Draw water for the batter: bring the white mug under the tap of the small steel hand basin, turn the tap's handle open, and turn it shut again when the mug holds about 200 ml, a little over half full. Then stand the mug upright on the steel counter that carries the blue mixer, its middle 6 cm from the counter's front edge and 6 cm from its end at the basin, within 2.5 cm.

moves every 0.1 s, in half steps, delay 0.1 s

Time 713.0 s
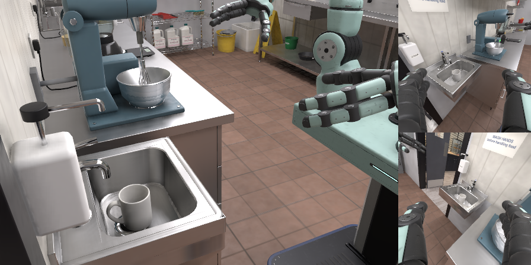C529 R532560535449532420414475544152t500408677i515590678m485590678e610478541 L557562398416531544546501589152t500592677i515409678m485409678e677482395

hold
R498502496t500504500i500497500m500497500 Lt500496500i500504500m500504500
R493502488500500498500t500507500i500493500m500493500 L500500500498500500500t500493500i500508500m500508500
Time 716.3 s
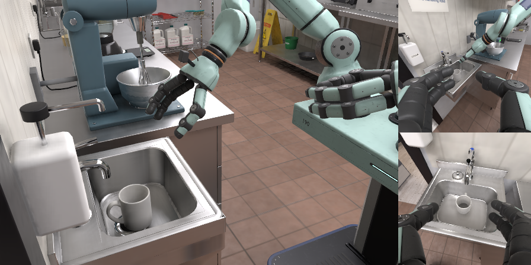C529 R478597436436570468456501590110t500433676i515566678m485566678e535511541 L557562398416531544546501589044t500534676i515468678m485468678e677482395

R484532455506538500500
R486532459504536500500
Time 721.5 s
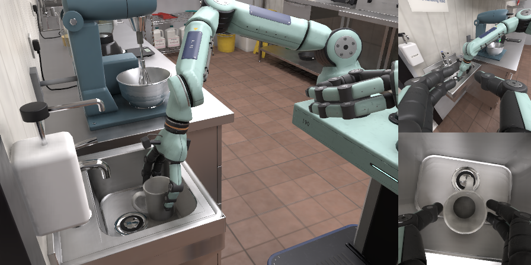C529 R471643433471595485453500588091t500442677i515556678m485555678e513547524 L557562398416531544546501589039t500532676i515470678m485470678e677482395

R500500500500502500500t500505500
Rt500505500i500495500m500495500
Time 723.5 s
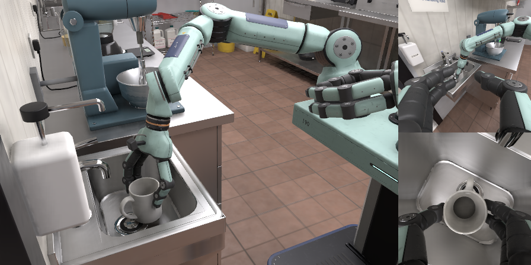C529 R462641428479595475423500564069t500454676i515544678m485546678e511557525 L557562398416531544546501589039t500532676i515470678m485470678e677482395

R479500489500472500500
R486504491500480500500
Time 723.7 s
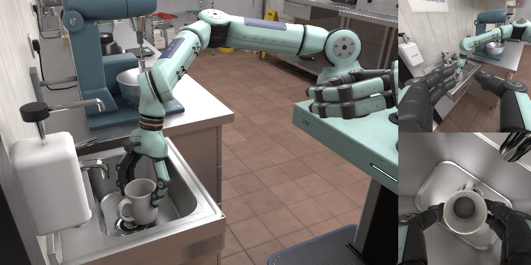C529 R459642426483595473415500553069t500454676i515544678m485546678e510561524 L557562398416531544546501589039t500532676i515470678m485470678e677482395

R492508496500488502500
R498508498498494502500
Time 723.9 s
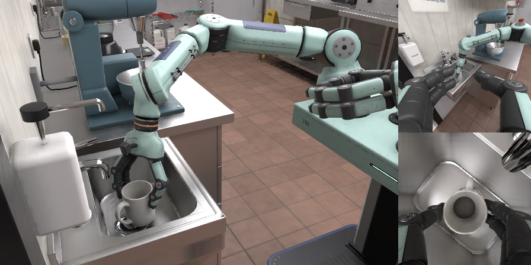C529 R459642426484595472414500550069t500454676i515544678m485546678e510563523 L557562398416531544546501589039t500532676i515470678m485470678e677482395

R498506500t500523495i500482497m500481497
R500504500t500509499i500493499m500493499
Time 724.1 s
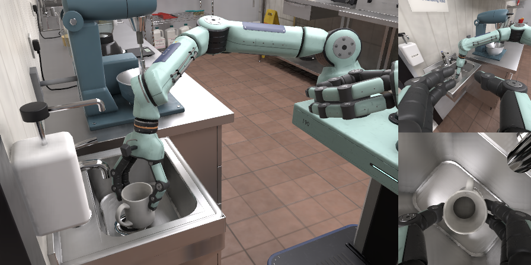C529 R458643426484594472413500550069t500454676i515544678m485546678e509564524 L557562398416531544546501589039t500532676i515470678m485470678e677482395

R500502500500502498500t500499500i500501500m500501500
hold
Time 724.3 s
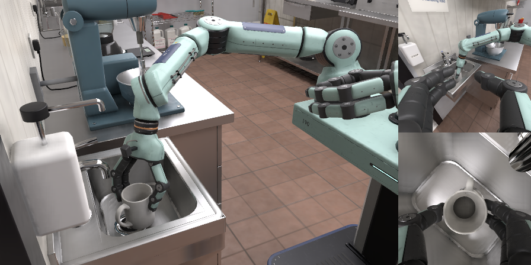C529 R458644426484595472413500550071t500452677i515545678m485547678e509564524 L557562398416531544546501589039t500532676i515470678m485470678e677482395

R500500500500500500500i500501500m500501500
R500500500500498502500t500500499i500501500
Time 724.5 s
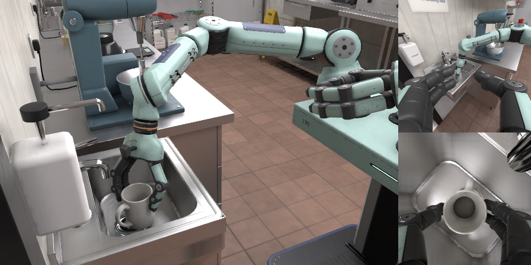C529 R458643426484595472413500550073t500451677i515546678m485548678e509564524 L557562398416531544546501589039t500532676i515470678m485470678e677482395

Rt500498500i500502500m500502500
R500500502498504502500t500494500i500507500m500506500
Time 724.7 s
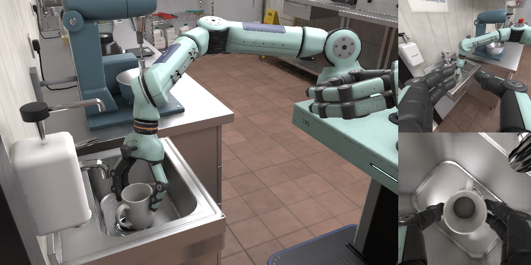C529 R458644426483594471413500550075t500450676i515547678m485548678e509564524 L557562398416531544546501589039t500532676i515470678m485470678e677482395

R502500502496508504500t500490500i500510500m500510500
R502500502494514506500t500492500m500508500
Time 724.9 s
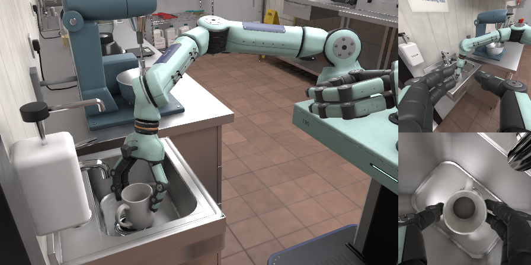C529 R458644426480594471415499553087t500444676i515554678m485554678e510563525 L557562398416531544546501589039t500532676i515470678m485470678e677482395

R502500500491520510500t500496500m500504500
R502502500489524513500
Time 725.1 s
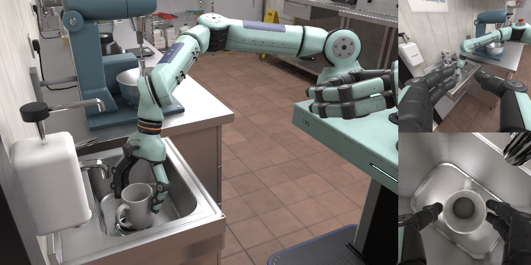C529 R458644426474592469420497560092t500442676i515556678m485557678e510561527 L557562398416531544546501589039t500532676i515470678m485470678e677482395

R504500502487526515500
R504500500487528515500
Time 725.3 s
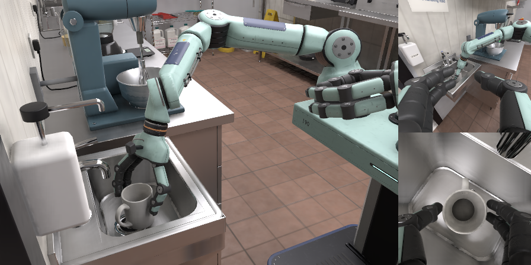C529 R458644426468589468425496566092t500442676i515556678m485557678e510558529 L557562398416531544546501589039t500532676i515470678m485470678e677482395

R504500500487526515500e502488508
R504502500487526515500
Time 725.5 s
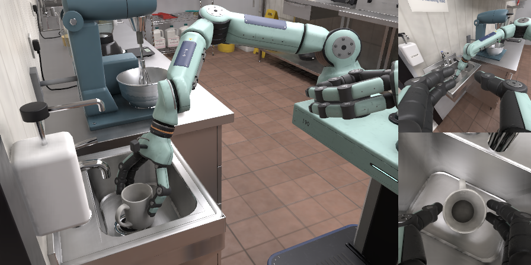C529 R459644426458585468434496575092t500442676i515556678m485557678e511557529 L557562398416531544546501589039t500532676i515470678m485470678e677482395

R502502502487526515500
R502500500487528515500
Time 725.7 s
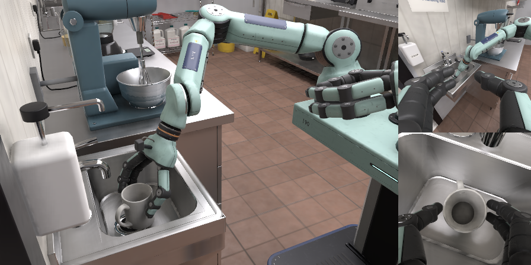C529 R458644426452582468440496580092t500442676i515556678m485557678e511556529 L557562398416531544546501589039t500532676i515470678m485470678e677482395

R504500498487528515500
R504502498489526513500
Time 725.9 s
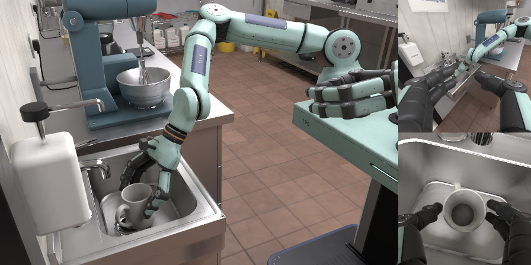C529 R459644426445577470449497586092t500442676i515556678m485557678e511556528 L557562398416531544546501589039t500532676i515470678m485470678e677482395

R502502500489524513500
R502500500491518510500e497516488
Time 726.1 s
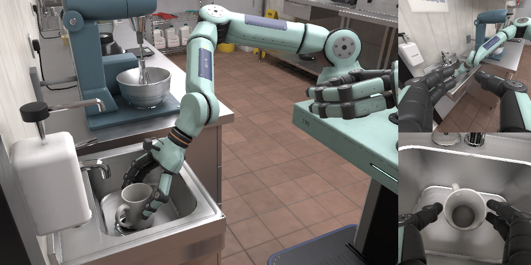C529 R459644426437573472458499591092t500442676i515556678m485557678e511557527 L557562398416531544546501589039t500532676i515470678m485470678e677482395

R502500498494512506500
R500500500498506504500
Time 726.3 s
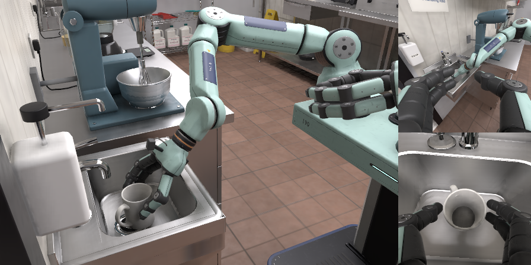C529 R459643426435571473462500592092t500442676i515556678m485557678e510559526 L557562398416531544546501589039t500532676i515470678m485470678e677483395

R500500500
R500502500500500500500
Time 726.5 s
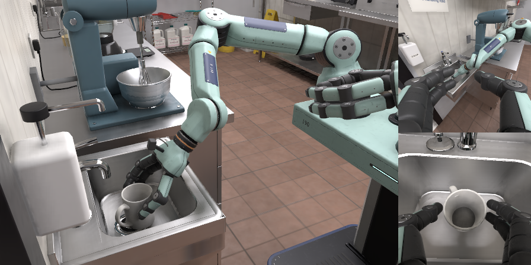C529 R459644426434571473462500592092t500442676i515556678m485557678e510559526 L557562398416531544546501589039t500532676i515470678m485470678e677483395

R500500500
Rt500502500i500499500m500499500
R500500500500502500500t500505500i500495500m500495500 L492500500500500498500
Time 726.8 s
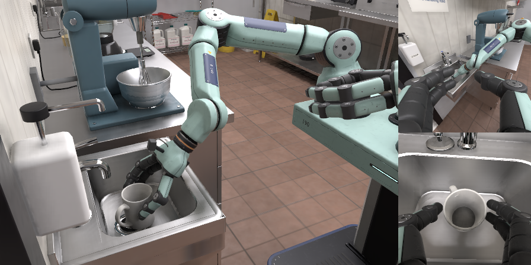C529 R459644426435571473462500592092t500442676i515556678m485556678e510559526 L557562398416531544546501589039t500532676i515470678m485470678e677483395

R500500500498502500500t500505500 L482500499502498496500
Rt500505500i500495500m500495500 L464498500503498490500
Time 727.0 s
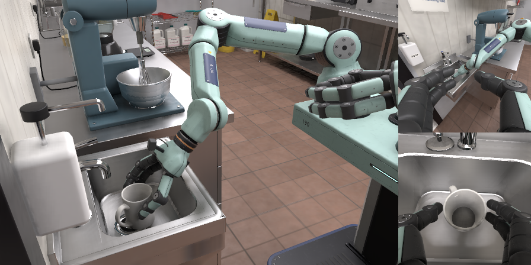C529 R459644426434571473463500593085t500446676i515553678m485553678e510559525 L555562398416532544546500589039t500532676i515470678m485470678e676483395

R500500502502498500500t500505500i500495500m500495500 L448500501503496486500
R500500500t500505500i500495500m500495500 L426500500505494482500
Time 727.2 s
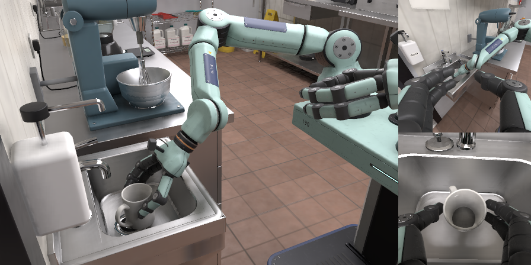C529 R459644426434571473462500593080t500448676i515551678m485551678e510559526 L550562398417536543545496589039t500532676i515470678m485470678e673482393

R500500500500500500500t500505500i500495500m500495500 L412500499507492478500
Rt500505500i500495500m500495500 L406500499505492476500
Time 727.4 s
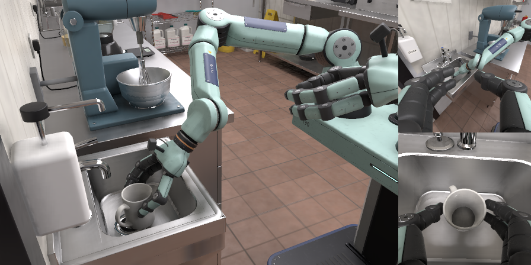C529 R459644426434571473462500593075t500450676i515548678m485549678e510559525 L541562398419542542542490590039t500532676i515470678m485470678e666482389

Rt500499500i500495500m500499500 L406498501505492476500
Rt500506500m500496500 L410498501505490480500
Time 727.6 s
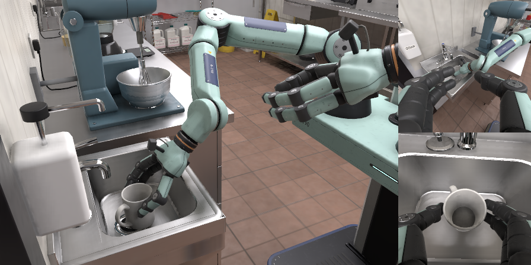C529 R459644426434571473462500593074t500450677i515547678m485548678e510559526 L531563398423548541539485591039t500532676i515470678m485470678e659483385

Rt500517498i500489499m500488499 L416500500505490482500
Rt500527495i500482497m500481497 L420500500505490482500
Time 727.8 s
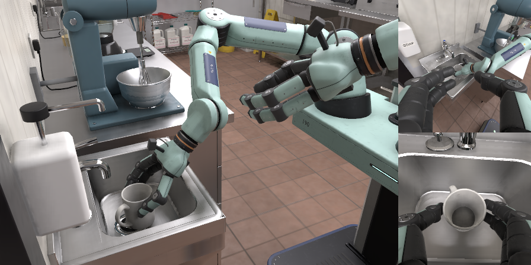C529 R459644426434571473462500593072t500452677i515546678m485547678e510559526 L521563398425553540535480592039t500532676i515470678m485470678e651484382

R500498500t500529493i500479496m500479496 L418500500505490482500
R500496500500498500500t500529493i500478496m500477496 L416502502503490482500
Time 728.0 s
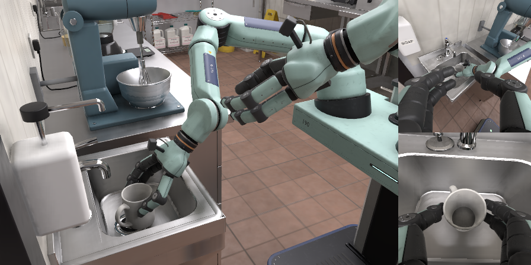C529 R459644426435571473462500593071t500453676i515546678m485547678e510559526 L513563398428557539530476592039t500532676i515470678m485470678e643486380

R496492500500494500500 L412504505505490482500
R494484498500490500500i500477496 L406504507505488480500
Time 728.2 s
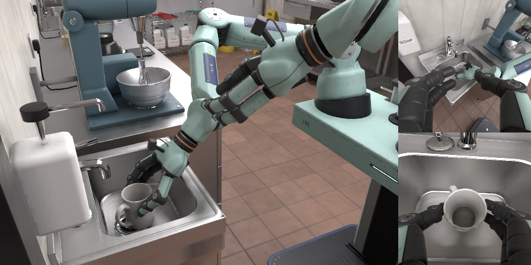C529 R459644426435571473461500592070t500453676i515546678m485547678e510558526 L506563399430561537527474593039t500532676i515470678m485470678e634487380

R490482497500484500500e501494526 L402506507505486480500
R488484497500476500500e502498534 L400506509505484484500
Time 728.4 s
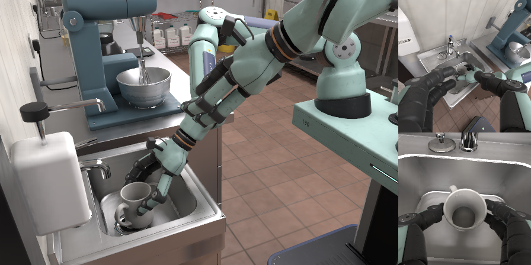C529 R458642425436571470457500590070t500453676i515546678m485547678e511557528 L495564400434566536521470593039t500532676i515470678m485470678e622489382

R482484497500472500500e502500536 L402508511507484486500
R478486493500468500500e502500530 L403512515507484488500
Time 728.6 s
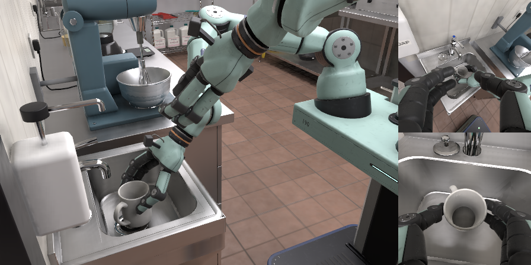C529 R456640425440571463446499584070t500453676i515546678m485547678e511558532 L482565401437570534512466593039t500532676i515470678m485470678e611493386

R474490491498466500500e501500526 L405514517507482490500
R472494491498466500500 L409518521510480493500
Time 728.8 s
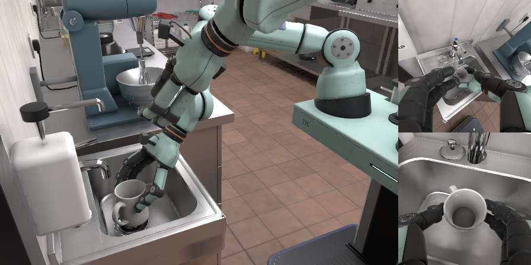C529 R453639423446571455436499577070t500453676i515546678m485547678e511557535 L472567403438572532504463593039t500532676i515470678m485470678e601497390

R474494493498470500500 L417524524510482499500
R476496491500474500500 L423536524508484502500
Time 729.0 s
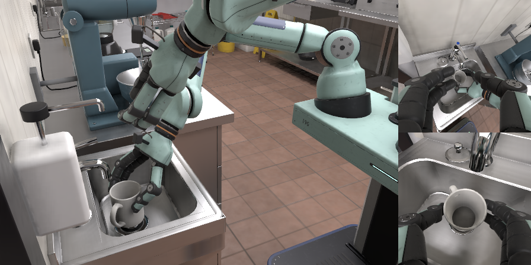C529 R451639423450571451430500571070t500453676i515546678m485547678e511557536 L464569405438572531499460592039t500532676i515470678m485470678e593501394

R482496493500480500500 L433546523506486504500
R488496495498488500500 L441554525504490504500
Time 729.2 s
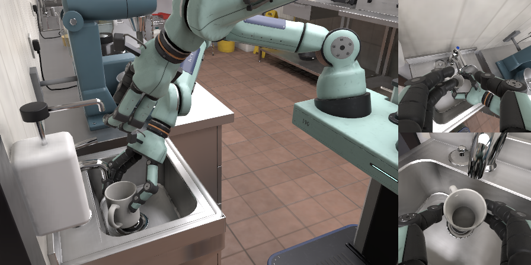C529 R448639422454571446424500564070t500453676i515546678m485547678e511556535 L456573408436571529494458590039t500532676i515470678m485470678e586506397

R494498498498494500500 L455554520
R498498500 L465548514500498504500
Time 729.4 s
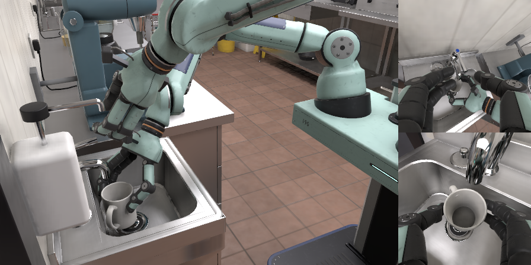C529 R447639421457571444421500561070t500453676i515546678m485547678e511556535 L449580411435571528492457590039t500532676i515470678m485470678e581510399

L476538507
L486526505
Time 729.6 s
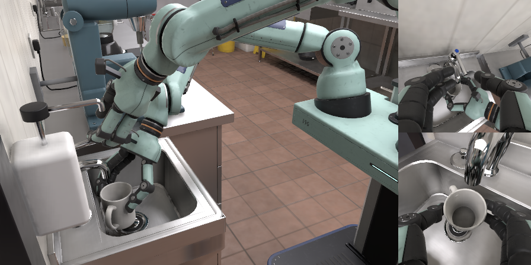C529 R447639421457571444421500561070t500453676i515546678m485547678e511556535 L447584412434570528492457590039t500532676i515470678m485470678e578514399

L494512502
L498504500
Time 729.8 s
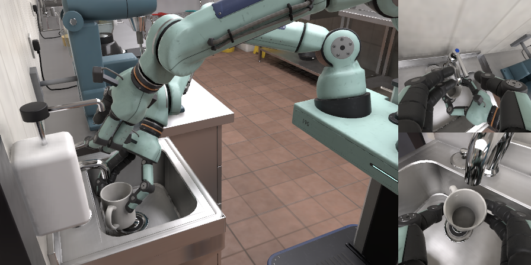C529 R447639421457571444421500561070t500453676i515546678m485547678e511556535 L446586412434570528492457590039t500532676i515470678m485470678e577515399

hold
hold
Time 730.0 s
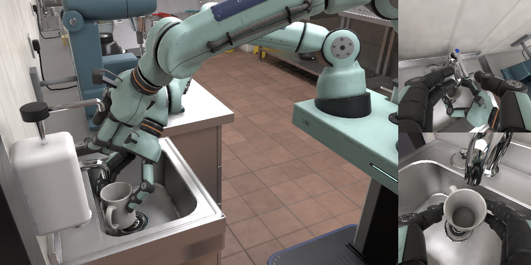C529 R447639421457571444421500561070t500453676i515546678m485547678e511556535 L445586412434570528492457590039t500532676i515470678m485470678e577515399

hold
L496504502
L490512503
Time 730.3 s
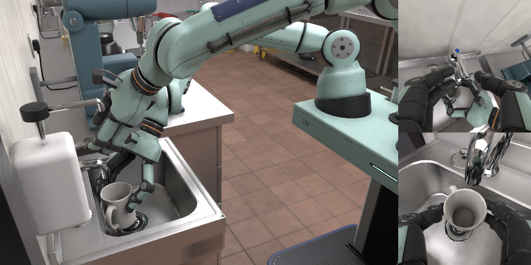C529 R447639421457571444421500561070t500453676i515546678m485547678e511556535 L445587412434569528492457590039t500532676i515470678m485470678e577515399

L482522505
L478526507t500499500i500502500m500502500
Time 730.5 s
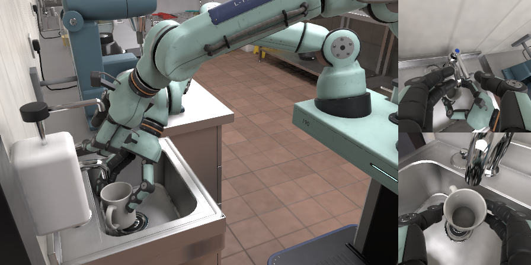C529 R447639421457571444421500561070t500453676i515546678m485547678e511556535 L443590413434570528492457590039t500532676i515470678m485470678e575517399

L478524507t500496500i500505500m500505500
L482520505i500505500m500505500
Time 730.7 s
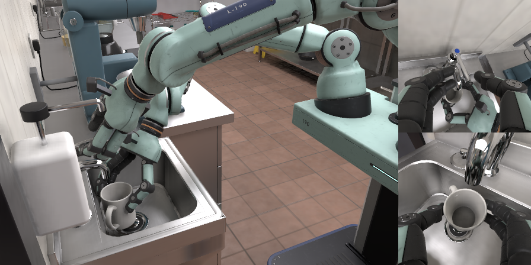C529 R447639421457571444421500561070t500453676i515546678m485547678e511556535 L440592414434570528492457590034t500530676i515473678m485473678e573520400

L486516505t500496500i500505500m500505500
L490508505t500496500i500505500m500505500
